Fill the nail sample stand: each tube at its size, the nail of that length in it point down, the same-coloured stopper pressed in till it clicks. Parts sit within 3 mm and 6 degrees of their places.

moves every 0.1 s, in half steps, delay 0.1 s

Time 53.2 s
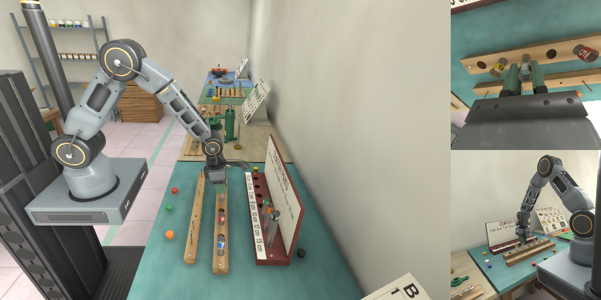C531 R498634404517598500501500400021e433522399

R503462499
R507454499
R526458496
R554468490
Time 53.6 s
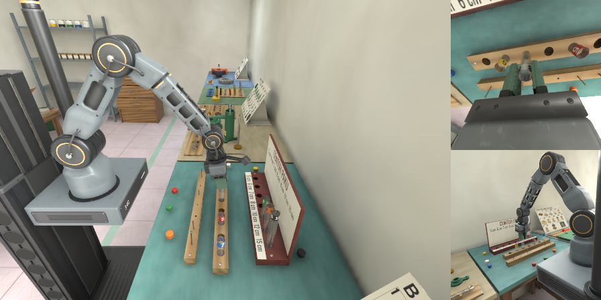C531 R498628404517598500501500400021e429519398

R573482487
R578490485
R571496486
R561500489
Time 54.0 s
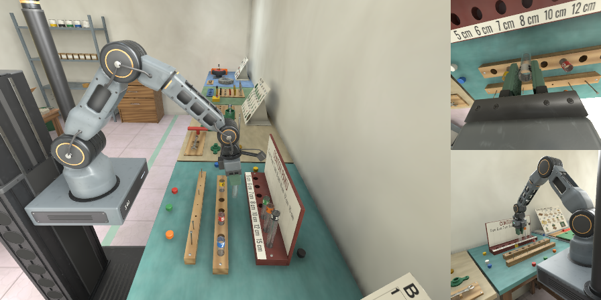C531 R510622402517599500501500400021e435524397

R565504490
R579508487
R577516487
R554526490
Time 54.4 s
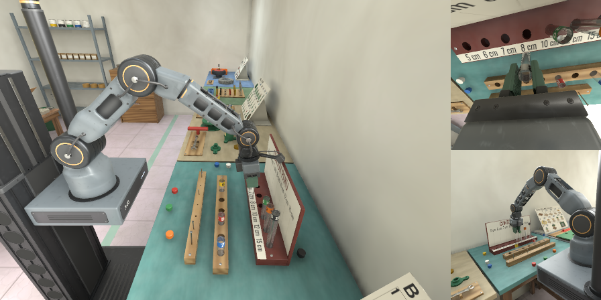C531 R528623399517599500501500400021e445533396

R530522495
R512514498
hold
hold
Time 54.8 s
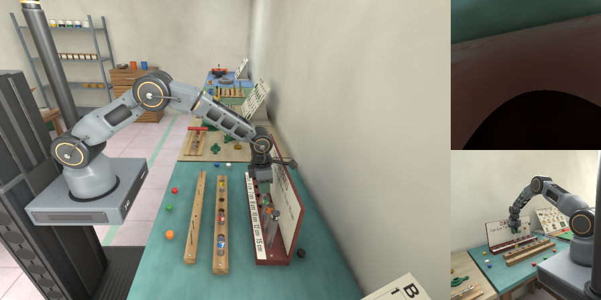C531 R536627397517599500501500400021e451541396

hold
R500500500
hold
R500502500
R500504500502500501500
R500508500
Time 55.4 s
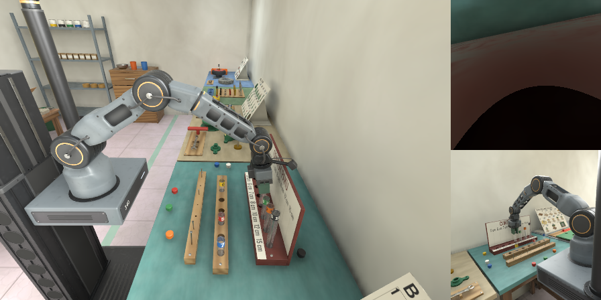C531 R536627397517598500501500400021e451541396

R500510500
R500512500
R500512500
R500512500
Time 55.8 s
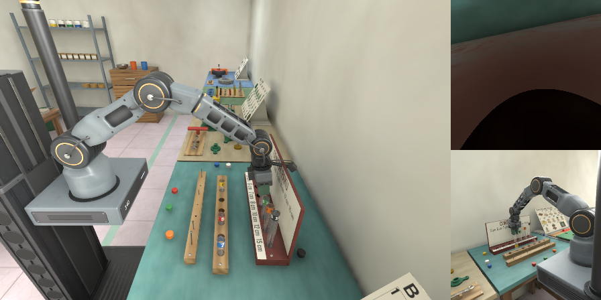C531 R536630397517599501501501400021e452542395

R500510500
R500510500
R500510500
R500512500
